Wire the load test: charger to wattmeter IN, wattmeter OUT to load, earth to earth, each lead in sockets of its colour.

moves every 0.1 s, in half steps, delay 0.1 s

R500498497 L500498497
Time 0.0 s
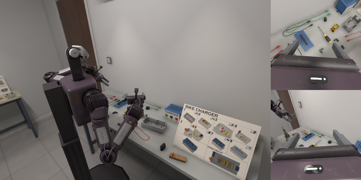C524 R486624501493507599600504507110e446670407 L421633588568573507516494401110e306595555

R500496497 L500496497
R498490499e500490500 L500488497e500490500
R497480497e497478500 L498478499e500478500
R498470496e497468500 L497470497e500468500
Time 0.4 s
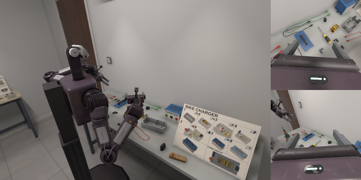C524 R486622501493507599600504507110e447669406 L421631588568573507516494401110e306595555

R500460497e500462500 L498462496e500462500
R500452497e506458500 L500452497e500458503
R500448497e510458501 L500448497e502458504
R500452497e507458501 L500450497e500458503
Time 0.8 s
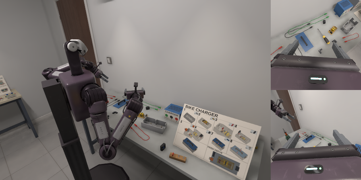C524 R486613501493507599600504507110e447661406 L421622588568573507516494401110e306587555

R498458499e500460500 L498456499e502458501
R497458497e500460500 L498458499e500460500
R498458496e500460500 L498458499e500460500
R500460497e497460500 L500460497e500460500
